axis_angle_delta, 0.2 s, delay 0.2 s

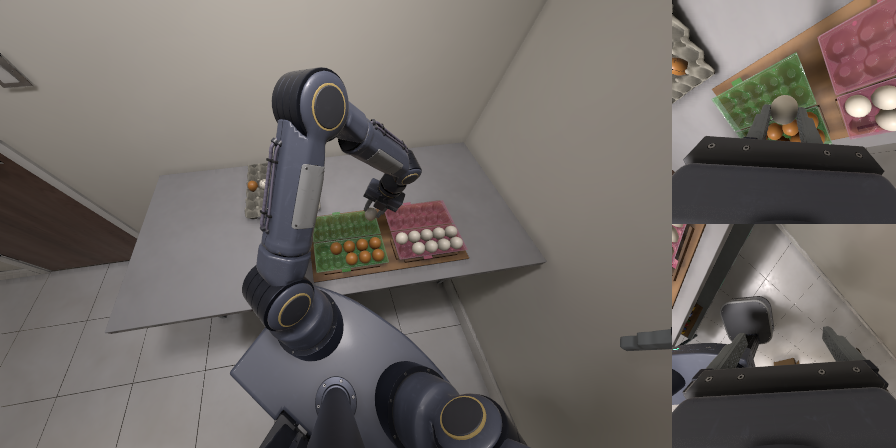R 326 -397 1156, 0 0 -100, 0 -100 0, 110. L 461 190 944, -5 23 -97, 20 -95 -23, 38. Base. Head 35 58. Camera 29 39 1567, 43 30 -85, 57 -82 0

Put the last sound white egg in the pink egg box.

right position: 0.0 0.0 0.0; rotation: 0.16 -0.98 0.13 0.1
left position: -0.8 -10.4 -0.3; rotation: -0.03 -0.01 -1.00 8.1; gripper: 3.5
head: -0.1 0.0
